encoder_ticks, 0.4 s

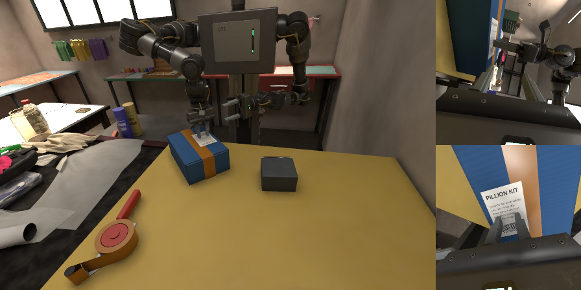R joints 97 12 -118 112 -63 -2 -32, 439 -104 923, 0 0 -100, 63 -78 0, 28. L joints -21 14 -33 134 -16 -23 95, 325 -20 978, 63 -77 -8, 5 -6 100, 60. Torso joints 796. Base. Camera 1167 187 1366, -80 -25 -54, -25 97 -8
3157,2184,710,3321,1329,2021,1689,28,1811,2204,1668,3568,1864,1790,3124,60,796,0,0,2048

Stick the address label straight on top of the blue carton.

3152,2184,707,3320,1331,2016,1687,28,1808,2210,1670,3581,1863,1784,3129,60,796,0,0,2048
